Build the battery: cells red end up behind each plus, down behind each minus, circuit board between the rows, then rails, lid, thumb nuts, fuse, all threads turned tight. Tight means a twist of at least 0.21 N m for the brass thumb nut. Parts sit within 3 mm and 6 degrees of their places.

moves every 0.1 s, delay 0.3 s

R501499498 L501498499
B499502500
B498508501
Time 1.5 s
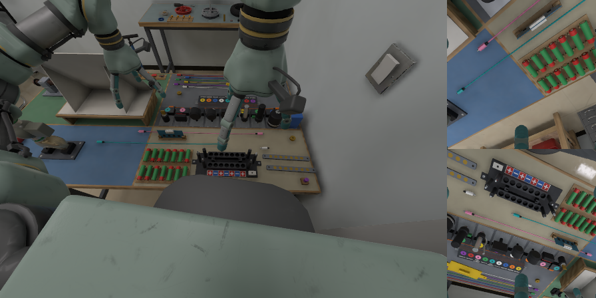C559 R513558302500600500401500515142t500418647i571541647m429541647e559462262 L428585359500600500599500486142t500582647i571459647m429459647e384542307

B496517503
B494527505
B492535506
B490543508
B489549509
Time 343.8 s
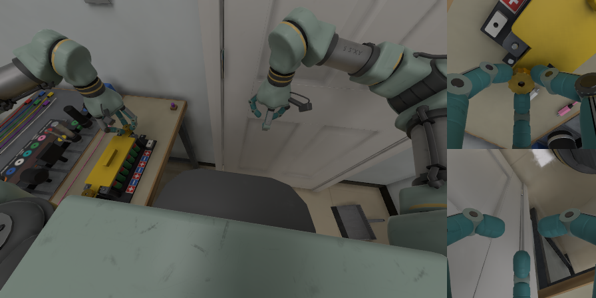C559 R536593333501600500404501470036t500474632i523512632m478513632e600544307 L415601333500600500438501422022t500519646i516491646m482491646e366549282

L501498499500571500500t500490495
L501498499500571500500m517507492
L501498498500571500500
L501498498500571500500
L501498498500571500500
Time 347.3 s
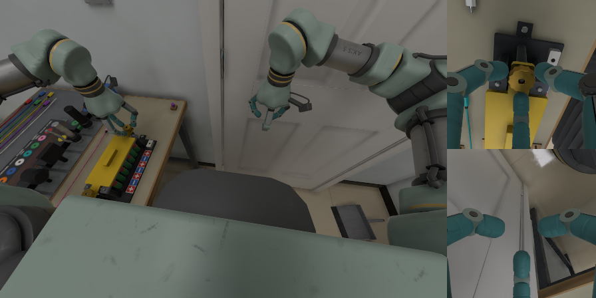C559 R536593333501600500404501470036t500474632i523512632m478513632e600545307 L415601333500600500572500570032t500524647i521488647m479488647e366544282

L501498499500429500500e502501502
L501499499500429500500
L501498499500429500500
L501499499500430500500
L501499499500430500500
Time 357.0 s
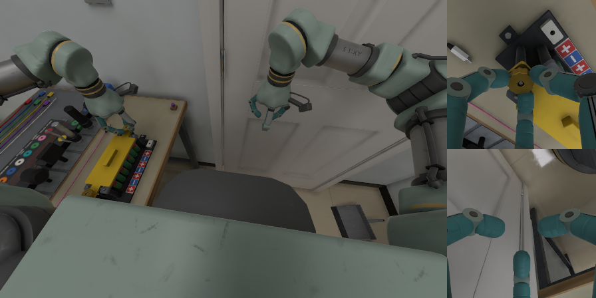C559 R536593333501600500404501470036t500474632i523512632m478513632e600545307 L415602333500600500593500464021t500518646i513486646m482494646e366544282

hold
Lt499487494i487520489m519503491
Lt500495498i495507497m508501497
Lt500501500i500499500m499500500
Lt500502500i502499500m499499500
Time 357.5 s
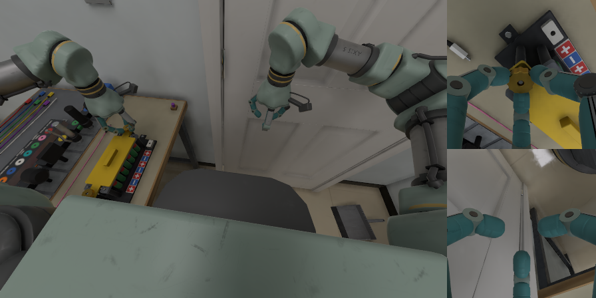C559 R536593333501600500404501470036t500474632i523512632m478513632e601545307 L415602333500600500595500469021t500518646i515488646m484491646e366544282

Lt500503500i503499500m498498500
Lt500504500i504499500m498497500
Lt500504500i505500500m497497500
Lt500504500i505501500m497497500
hold
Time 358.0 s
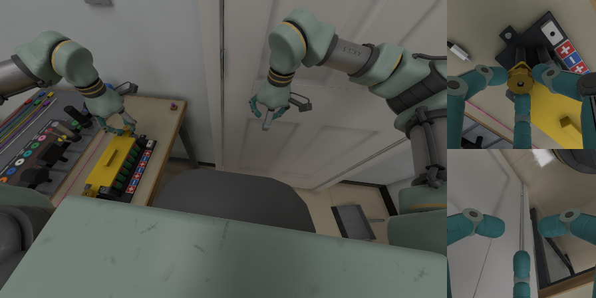C559 R536593333501600500404501470036t500474632i523512632m478513632e600545307 L415601333500600500595500468029t500522646i517485646m480490646e366544282

Li502501500m499499500
Li501501500
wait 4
L501495499
L501491499
L501481499500499500500
L502474500500496500500t500497500i497502500m502501500
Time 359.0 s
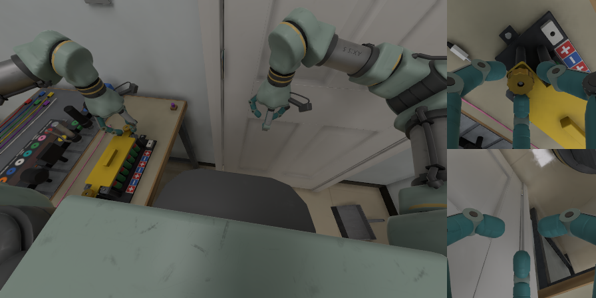C559 R536593333501600500404501470036t500474632i523512632m478513632e600545307 L415601333500600500595500468036t500526646i522487646m477487646e366544282

L505473506501487500500t500498500i497502499m503502499
L509478513502476500500t500492497i489507495m511507495
L514490521503462500500t500499500i499500500m501501500
L518501527503452499500t500493498i491505497m508505497
L520509530503446498500t500502502i503498503m497498503
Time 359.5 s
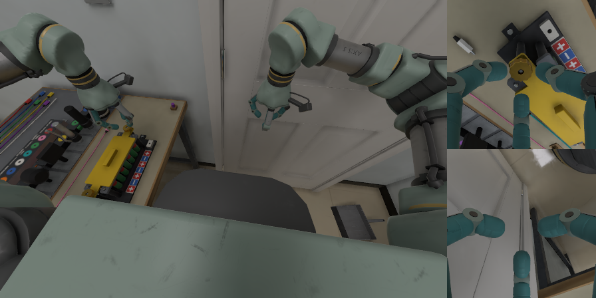C559 R536593333501600500404501470036t500474632i523512632m478513632e600545307 L416593335501600501597500477031t500524646i520488646m479488646e368541285

L520512531504443498500t500497499i496503499m505502499
L519512531504443497500t500503501i504498502m496498502
L520511531504443496500t500502501i503498501
L520511531504443495500
L520511531504442495500t500501501m498499501
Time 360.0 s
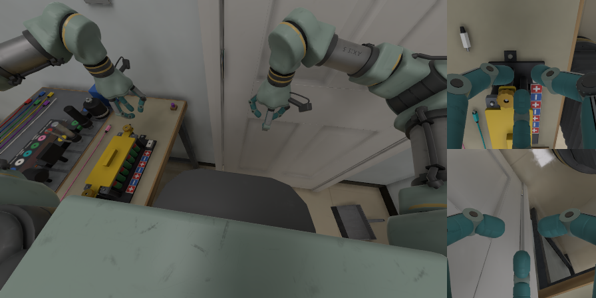C559 R536593333501600500404501470036t500474632i523512632m478513632e600545307 L424595348500600506585497553020t500519645i515491645m485491645e375544297

L520511531504442494500
L520511531504443493500
L520511531504443493500
L519511531504444492500
L519510529504447492500
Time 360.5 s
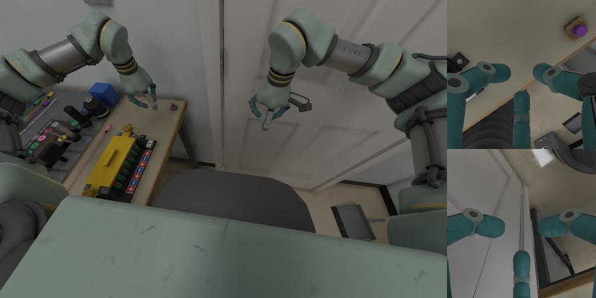C559 R536593333501600500404501470036t500474632i523512632m478513632e600545307 L433601363501599511510489599027t500522647i518489646m481490646e384551307

L517509526504452492500
L513507518503464494500
L508504511502476496500
L504500505501488498500
L502499501
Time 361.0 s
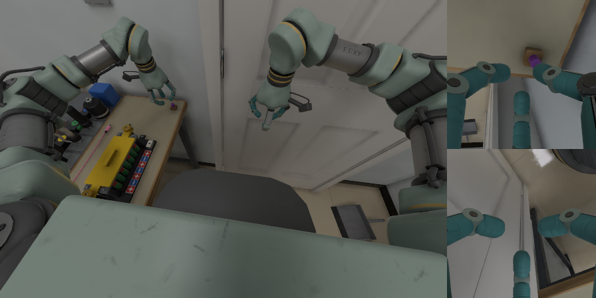C559 R536593333501600500404501470036t500474632i523512632m478513632e600545307 L441606377501598517432488572027t500522647i518489646m481490646e394559315

hold
hold
hold
L500504501
L500511503
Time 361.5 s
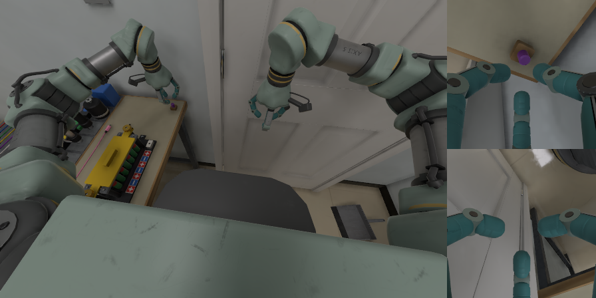C559 R536593333501600500404501470036t500474632i523512632m478513632e600545307 L442607379501598518421489561027t500522647i518489646m481490646e396560316

L500519505
L501523506
L501522505
L501518503
L500511501
L500506500
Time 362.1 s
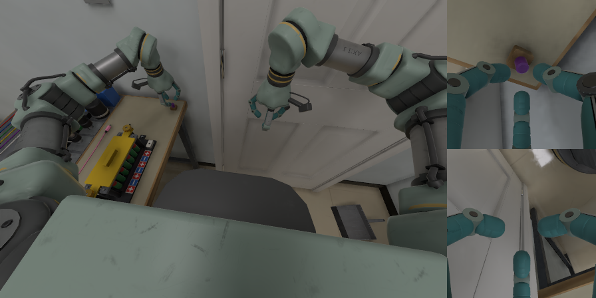C559 R536593333501600500404501470036t500474632i523512632m478513632e600545307 L442615382501598518422489561027t500522647i518489646m481490646e398565316

hold
L501500499
hold
Lt500495500i497502500m504502500
hold
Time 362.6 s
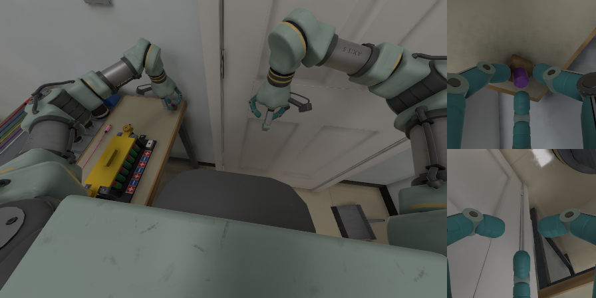C559 R536593333501600500404501470036t500474632i523512632m478513632e600545307 L442619383501598518422489561027t500522647i518489646m481490646e398567316

Lt500495500i496502500m504502500
Lt500495500i496502500m504502500
Lt500495500i496502500m504502500
Lt500495500i496502500m504502500
Lt500500499i501500500m505502500
Lt500498499i499501499m501500499
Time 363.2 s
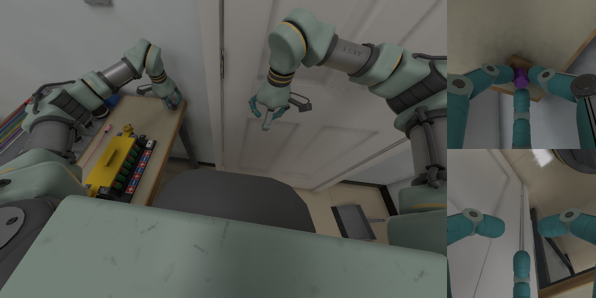C559 R536593333501600500404501470036t500474632i523512632m478513632e600545307 L442620383501598518422489561017t500516647i515491646m485492647e398567316

Lt500490495i489507494m510506494
Lt500484492i481511488m517510488
Lt500484492i480512488m518511488
hold
hold
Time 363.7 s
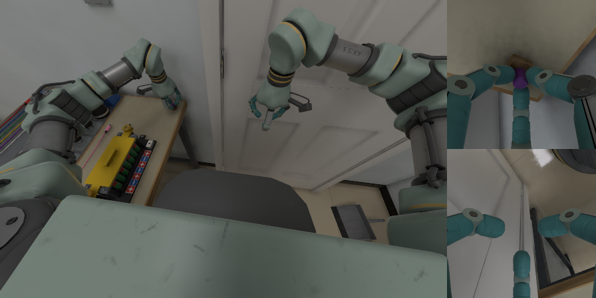C559 R536593333501600500404501470036t500474632i523512632m478513632e600545307 L442619383501598518422489561011t500513646i513492646m489493646e398567316

L501495499
L501490499
L500482498500503501500
L500475496500507502500
L499471491499519504500
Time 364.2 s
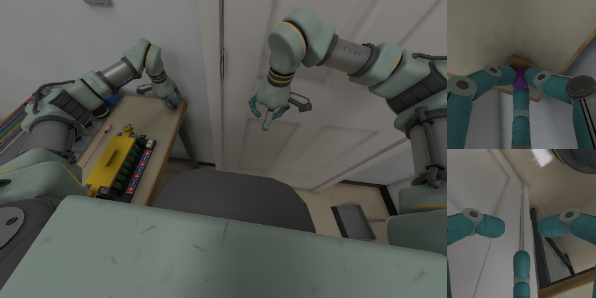C559 R536593333501600500404501470036t500474632i523512632m478513632e600545307 L442618383501598518422489561010t500512646i512492646m489494646e398566316

L497472485498531507500
L495477480497543509500
L495482476496550511500
L495485475495555511500
L495486475495557510500t500483491i479513486m519512487
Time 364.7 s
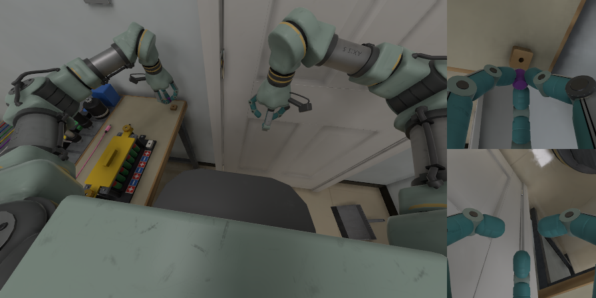C559 R536593333501600500404501470036t500474632i523512632m478513632e600545307 L441608378499599517448485584010t500512646i512492646m489494646e395557316

L494486475494557510500t500481489i477515483m521513485
L494486475494556509500t500480488i474516481m523514483
L495486475493556509500
L495486474493557508500
L495486474492557507500
